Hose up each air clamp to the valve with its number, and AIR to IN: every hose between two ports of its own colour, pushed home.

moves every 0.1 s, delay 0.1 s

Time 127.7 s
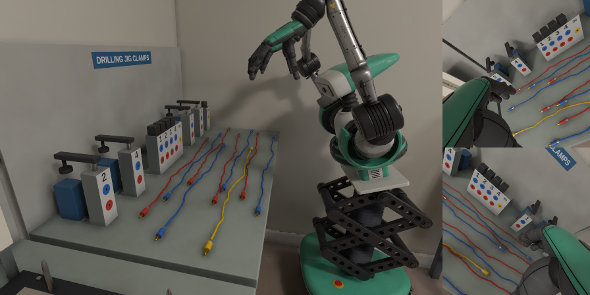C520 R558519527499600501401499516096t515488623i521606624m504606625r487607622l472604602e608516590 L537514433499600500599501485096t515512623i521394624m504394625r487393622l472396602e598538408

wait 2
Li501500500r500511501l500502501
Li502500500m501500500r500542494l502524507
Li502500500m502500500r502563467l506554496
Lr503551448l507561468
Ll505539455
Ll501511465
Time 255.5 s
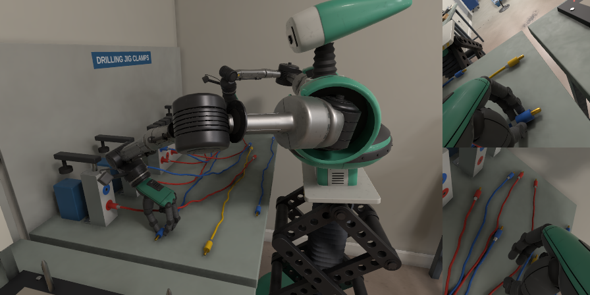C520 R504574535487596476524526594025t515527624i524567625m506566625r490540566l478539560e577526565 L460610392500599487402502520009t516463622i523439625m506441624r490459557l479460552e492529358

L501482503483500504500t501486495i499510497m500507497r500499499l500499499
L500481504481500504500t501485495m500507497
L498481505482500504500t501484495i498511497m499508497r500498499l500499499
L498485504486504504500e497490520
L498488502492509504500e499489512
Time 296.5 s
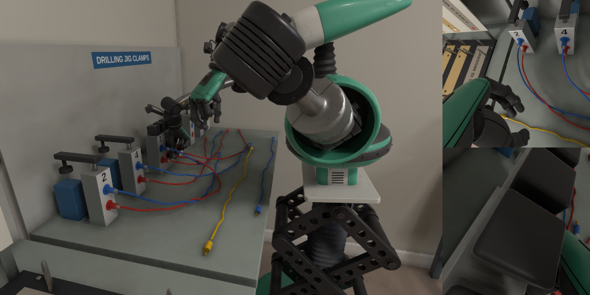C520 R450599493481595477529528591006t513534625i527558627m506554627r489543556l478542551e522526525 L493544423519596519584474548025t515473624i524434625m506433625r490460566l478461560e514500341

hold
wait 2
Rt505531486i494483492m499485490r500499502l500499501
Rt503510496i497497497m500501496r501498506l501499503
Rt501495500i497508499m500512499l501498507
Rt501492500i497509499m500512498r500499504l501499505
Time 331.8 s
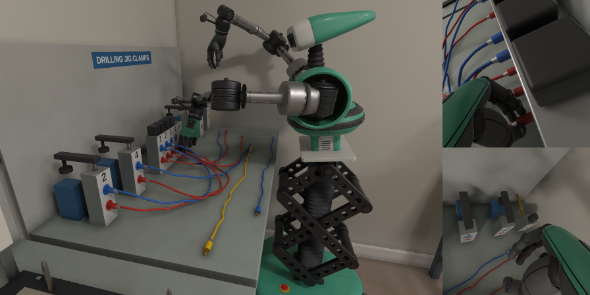C520 R493515568509596474449526582025t515527624i524567625m506567625r490540566l479539559e567490607 L458598516482596523515479597008t513464624i524441626m505442625r490457556l478458551e504532454

L495497502499500496500
hold
hold
L498498502500498501500
L496498503500497500500
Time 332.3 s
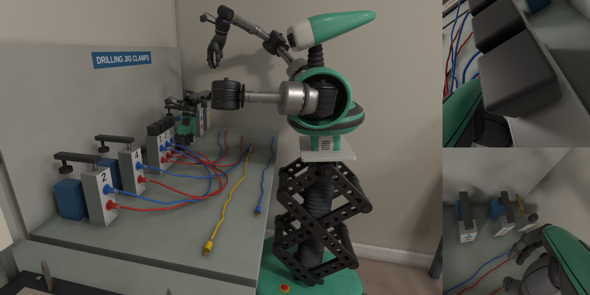C520 R493515568509596474449526582025t515527624i524567625m506567625r490540566l479539559e567490607 L457597516491597521513480597008t513464624i524441626m504442625r490457556l478458551e504533458

L494498502501501501500
L494498501501505502500
L496499500500503502500
L499500500500499501500
L499500501500498500500
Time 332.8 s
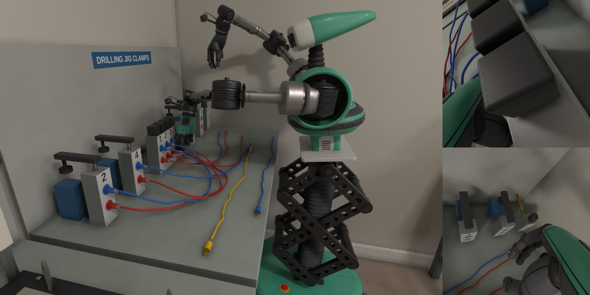C520 R493514567509596474449526582025t515527624i524567625m506567625r490540566l479539559e567490607 L456597516491597521515480597008t513464624i524440626m504442625r490457556l478458551e504533458

hold
hold
hold
Lt505474489i498515494m501512494
Lt503487495i499507497m501504497r500502504l501502502
Lt502502499i499498499m501496500r500504506l500501504
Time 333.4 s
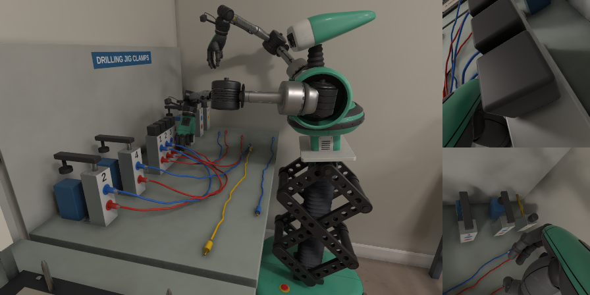C520 R493515568509596474449526582025t515527624i524567625m506567625r490540566l479539559e567490607 L456597517491597521513480597008t513464624i524440626m505442625r490457556l478458551e504533458

Lt502507500i500495499m501493500r500502505l500502505
Lt502508500i500495499m501493500r500500503
Lt501507501i500496500m501494501r500500502l500500502
Lt500503500i500498500m500498500r500500502l501500502
Lt500500501r500500502
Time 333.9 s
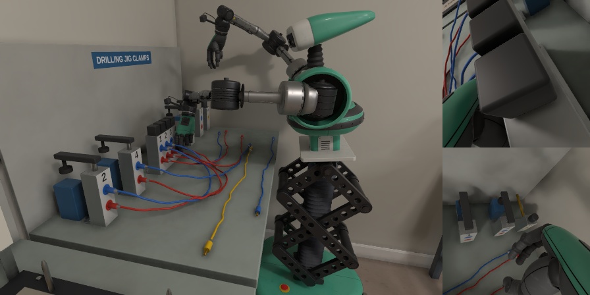C520 R492515568509596474449527582025t515527624i524567625m506567625r490540566l479539559e567490607 L456597517491597521513480597024t515473624i524434625m507433625r490460563l478460557e504533458

L502501499500501500500t500499500i500501500m500501500r500500502l501500502
L504504499500502499500m500501500r500500502l500500502
L505505499500502499500
hold
hold
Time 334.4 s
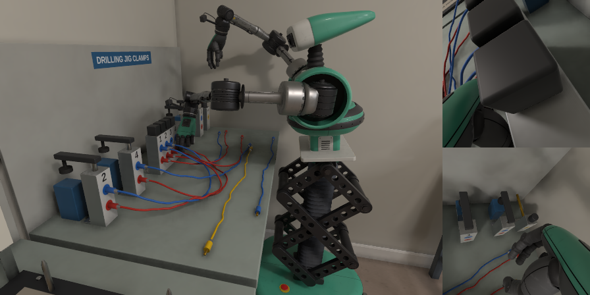C520 R492515568509596474449527582025t515527624i524567625m506567625r490540566l479539559e567490607 L457599516492597521515480597022t515472625i524435625m506434625r490460566l478461559e504533457

hold
Lt500495500i500505500m500505500
L500500499499500499500
Lt500495500i500505500m500505500
L500500500t500495500i500505500m500505500
Lt500500499i500501500m500505500
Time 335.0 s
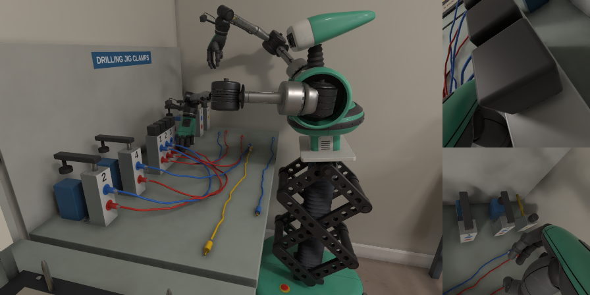C520 R492515568509596474449527582025t515527624i524567625m506567625r490540566l479539559e567490607 L457599516493598520515481597013t515468625i524440626m506440625r490460566l478461559e504533458

Lm500505500
Lt500493498i499504499m500502499
Lt502481495i498509497m499505497r500500498l501500498
Lt503472490i497514495m499510494r500500497
Lt503471488i497515494m499512493l501500497
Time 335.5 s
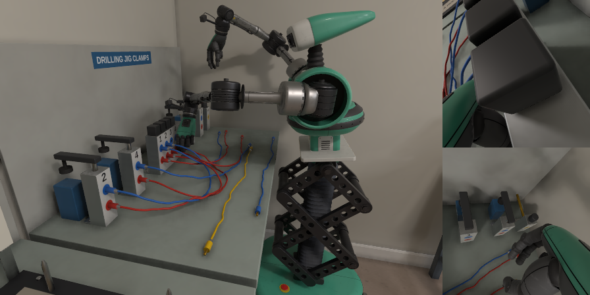C520 R492515568509596474449527582025t515527624i524567625m506567625r490540566l479539559e567490607 L457599516493598520515481597010t515466624i524441626m506443625r490460565l478461559e504533458

L500499500t504468485i497518493m499514492r500500497
L496498502500498500500t505464482i497520492m499516491r500500497l501500498
L493496505501496500500t506463481i497521491m499517491l500500498
L489495508501494501500i496521491r500500497l500500498
L486496510501494501500t506463481l500500498
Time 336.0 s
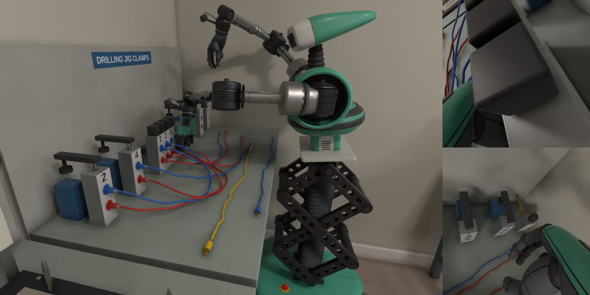C520 R493514567509596474449526582025t515527624i524567625m506567625r490540566l479539559e567490607 L457598517493598520511480597007t514464624i527441626m508443625r490460561l479461555e504533459

L485497510501496502500
L485497509502500503500t508464481i497523490m498520490r500499498l500499498
L485497506502508504500
L488497503502514505500
L490497500502516505500r500499499l500499499
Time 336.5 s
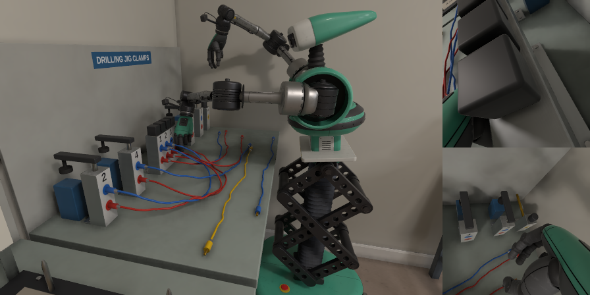C520 R493514567509596474449526582025t515527624i524567625m506567625r490540566l479539559e567490607 L454598518492597521513480597007t507460622i515437626m501440626r490459558l478460552e504534463

L490496499502513504500
L489495501501506503500
L490495502500498501500r499499499l500499499
L495496500500495500500
L501497498500494499500
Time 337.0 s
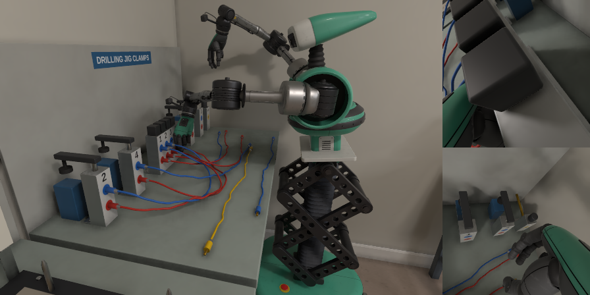C520 R493514568509596474449526582025t515527624i524567625m506567625r490540566l479539559e567490607 L454598518492597522524480595007t508461623i515437626m500441626r490458557l478458551e504533458

L504498497499494498500
L505498497499494498500
L505498498499496499500
hold
hold
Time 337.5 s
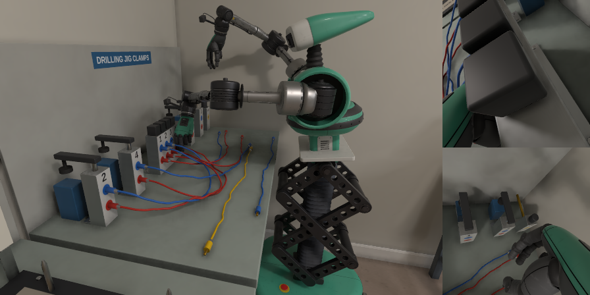C520 R492515568509596474449527582025t515527624i524567625m506567625r490540566l479539559e567490607 L455598518492597521516480597007t510462623i516439626m502442626r490458556l478458551e504533459

hold
Lr500499500
Lt508474488i504518493m503513492r500500501l500501501
Lt506494497i505507497m504502497r500501503l501502505
Lt504508501i505496499m504493499r500502508l501503506
Lt503510501i503494500m502491500r500501505l501502506
Lt502510501i502494500m501491500
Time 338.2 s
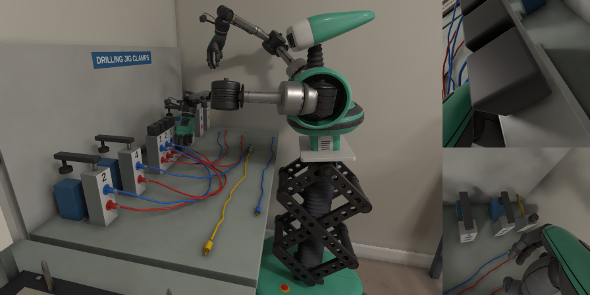C520 R492515568509596474449527582025t515527624i524567625m506567625r490540566l479539559e567490607 L456598517492597521516480597011t514465624i522438625m505440625r490459560l478460555e504533459

Lt501506500m501496500r500500502
Lt500501500i500499500l500500502
Li500501500m500501500r500500502
Lr500500502
L501499500
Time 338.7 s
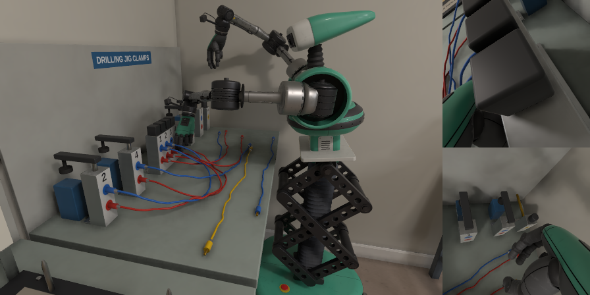C520 R492515568509596474449527582025t515527624i524567625m506567625r490540566l479539559e567490607 L456598517492597521515481597026t515473624i524433626m507433625r490459565l478461559e504533459

L503493499l501500500
L506485498
L513480496
L522479494
L532483492e502479481
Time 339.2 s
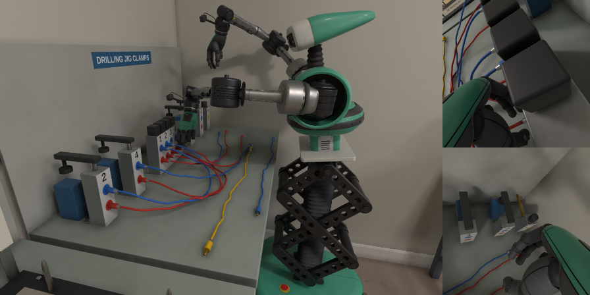C520 R492515568509596474449527582025t515527624i524567625m506567625r490540566l479539559e567490607 L460592516492597521515480597025t515473624i524434625m506433625r490460566l479461560e504530456

L539489490e504472481
L542492489e505474482
L540493489e504485483
L526496492e502494490
Le501497497
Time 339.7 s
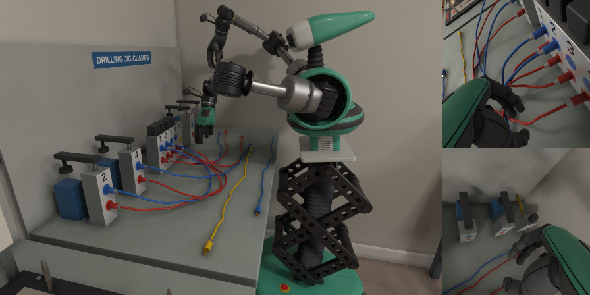C520 R492515568509596474449527582025t515527624i524567625m506567625r490540566l479539559e567490607 L478587512491597521516481597025t515473624i524434625m506433625r490460566l479461560e506520447

hold
hold
hold
hold
R500491495 L508492490501501499500
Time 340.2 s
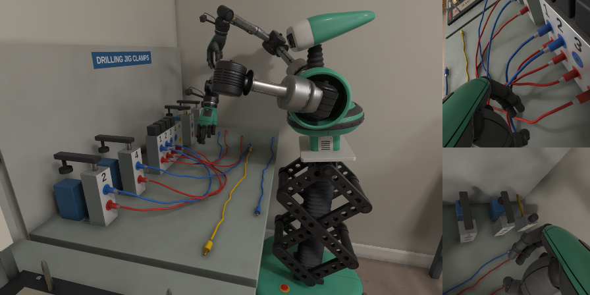C520 R492515568509596474449527582025t515527624i524567625m506567625r490540566l479539559e567490607 L480586511492598521515481597025t515473624i524434625m506433625r490460566l479461560e506519446

R498484490 L515485479502503498500
R498481487500499501500 L521479469503504497500e513481460
R499483487e499489487 L524477464503505496500e517480457
R500489493 L522478468503504497500
R500496498 L517484477502503497500
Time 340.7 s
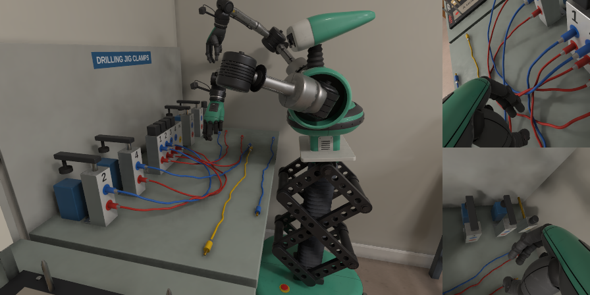C520 R492507563508596474448526581025t515527624i524567625m506567625r490540566l479539559e566487602 L490577498497597526521476595025t515473624i524434625m506433625r490460566l479461560e511513431

L509492488
hold
hold
hold
hold
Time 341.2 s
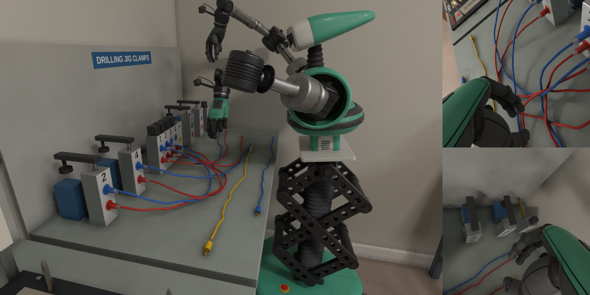C520 R491507563508596474448526581025t515527624i524567625m506567625r490540566l479539559e566486601 L493575494500596527522474594025t515473624i524434625m506433625r490460566l479461560e515512423

hold
R501499500
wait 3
B499500497
B498501487
B495503472
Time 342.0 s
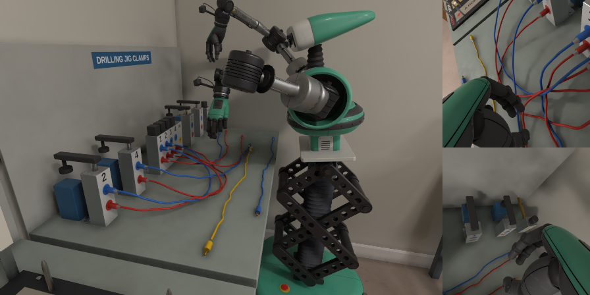C520 R492507563508596474448526581025t515527624i524567625m506567625r490540566l479539559e566486601 L493575494500596527522474594025t515473624i524434625m506433625r490460566l479461560e515512424

B493505457
B490506444
B489506435
B487507429
B487508425
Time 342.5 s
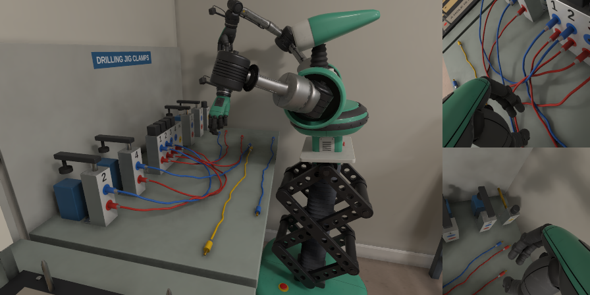C520 R506507577504596473462526589025t515527624i524567625m506567625r490540566l479539559e585486602 L496575508504596526537474589025t515473624i524434625m506433625r490460566l479461560e506512435

R500500499501500500500 B487508425
R500499498 B488507428
B489507435
B491506445
B493504457
